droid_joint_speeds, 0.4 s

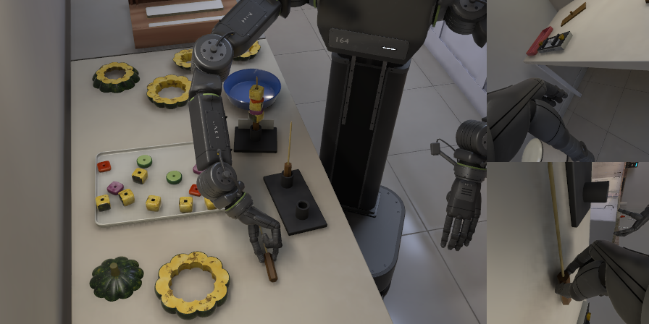R joints 76 28 -107 54 -24 41 28, 646 -98 813, 64 31 -70, -51 86 -8, 5, tips 13 28 106, 13 55 107, 5 37 62, -8 34 56, -18 32 50. L joints 51 65 -64 119 42 -66 57, 502 261 886, 0 0 -100, -100 0 0, 81, tips 13 10 103, 18 -89 104, 3 -90 105, -11 -90 102, -24 -88 86. Torso joints 704. Base. Camera 1397 91 1850, -68 -22 -70, -31 95 0

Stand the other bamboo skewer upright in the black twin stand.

[0.22, 0.11, -0.07, 0.26, -0.06, -0.04, 0.21, 1.00, 0.000, 0.009, -0.004, -0.001, -0.001, -0.001, 0.000, 0.001, -0.011, 0.000, -0.001, -0.008, 0.002, 0.000, -0.009, 0.00, 0.00, 0.00, 0.01, 0.00, 0.00, 0.01, 0.00, 0.000, 0.000, 0.000, 0.000, 0.000, 0.000, 0.000, 0.000, 0.000, 0.000, 0.000, 0.000, 0.000, 0.000, 0.000, 0.000, 0.000, 0.000, 0.000]
